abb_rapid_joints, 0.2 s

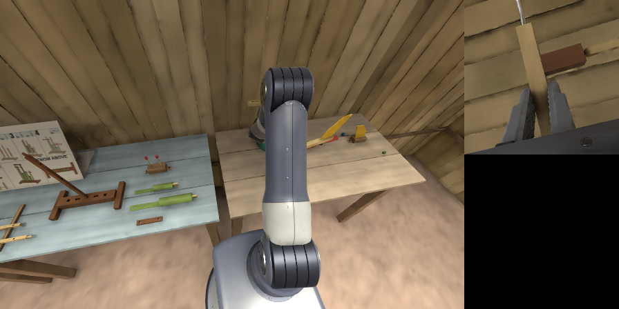R joints 9 53 91 32 -58 72, 680 -203 295, 81 -59 0, -1 0 -100, 17. Torso joints 550. Base. Head -12 52. Camera 16 138 809, 61 -13 -78, -20 -98 0
MoveAbsJ [9.3,53.1,91.3,31.7,-58.5,72.0], vmax, fine, tool0;
g_MoveTo 16.8;
Set_torso [549.8];
Set_base [0.0,0.0,0.0];
Set_head [-11.7,51.6];

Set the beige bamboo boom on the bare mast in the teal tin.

MoveAbsJ [9.4,53.5,91.3,31.5,-58.8,72.2], vmax, fine, tool0;
g_MoveTo 0.0;
Set_base [0.0,0.3,0.0];
